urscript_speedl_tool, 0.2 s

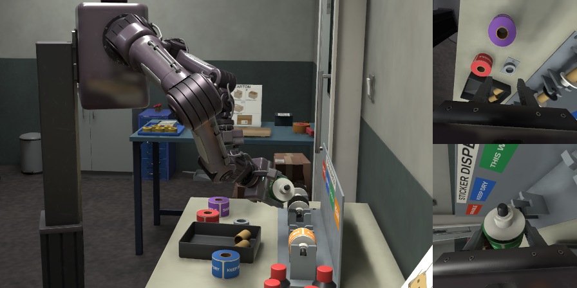R 179 461 1570, 68 48 55, -17 84 -52, 67. L 36 449 1772, 9 94 -33, 97 -1 24, 48. Base. Camera 614, 0 20 98, 100 0 0

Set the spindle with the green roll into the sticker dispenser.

speedl(in_tool([0.066, 0.037, 0.014, -0.10, 0.10, 0.72]), a=5) # right
rq_move(121) # right
speedl(in_tool([0.000, 0.000, 0.000, 0.00, 0.00, 0.00]), a=5) # left
rq_move(144) # left
set_base([0.000, 0.000, 0.00])
